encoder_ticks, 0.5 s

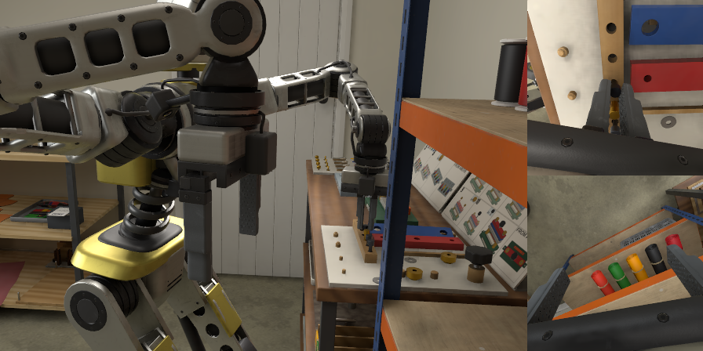R joints 28 103 -7 121 -69 102 -151, 291 -391 221, 0 0 -100, 0 100 0, 110. L joints 109 49 -119 122 -87 72 159, 368 188 56, 0 0 -100, 100 0 0, 12. Torso joints 343. Base. Camera 464 -788 399, -31 92 -24, 94 33 2
2364,3217,1970,3426,1265,3208,335,110,3285,2606,697,3431,1056,2863,3859,12,343,0,0,2048

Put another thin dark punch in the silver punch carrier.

2363,3218,1972,3426,1265,3208,336,110,3342,2630,712,3435,1116,2901,3832,0,343,0,0,2048
